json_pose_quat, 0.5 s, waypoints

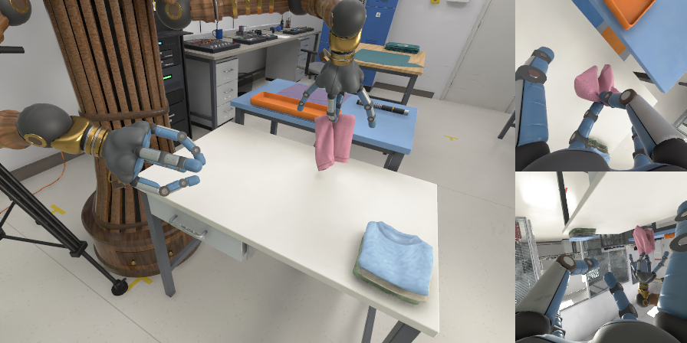R 707 181 897, 24 90 -36, -50 44 74, 21, tips 0 -20 178, 146 0 157, 0 21 179, -146 0 157. L 559 649 922, -18 26 -95, -60 74 31, 0, tips 0 8 177, 115 0 177, -5 -11 178, -115 0 177. Base. Camera 1195 116 1231, -75 33 -57, 36 93 6
{"right": {"position": [0.707, 0.181, 0.897], "rotation": [0.247, -0.157, 0.811, 0.507], "gripper": 0.021, "thumb": [0.000, -0.020, 0.178], "index": [0.146, 0.000, 0.157], "middle": [0.000, 0.021, 0.179], "ring": [-0.146, 0.000, 0.157]}, "left": {"position": [0.559, 0.649, 0.922], "rotation": [0.041, 0.330, -0.931, -0.154], "gripper": 0.000, "thumb": [0.000, 0.008, 0.177], "index": [0.115, 0.000, 0.177], "middle": [-0.005, -0.011, 0.178], "ring": [-0.115, 0.000, 0.177]}, "base": [0.000, 0.000, 0.000]}

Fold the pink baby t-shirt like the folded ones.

{"right": {"gripper": 0.022, "index": [0.146, 0.000, 0.158], "middle": [0.000, 0.020, 0.179], "ring": [-0.147, 0.000, 0.157]}, "left": {"position": [0.534, 0.658, 0.907], "rotation": [0.087, 0.320, -0.907, -0.261], "thumb": [0.000, -0.014, 0.161], "middle": [0.000, 0.024, 0.152], "ring": [-0.116, 0.000, 0.177]}}
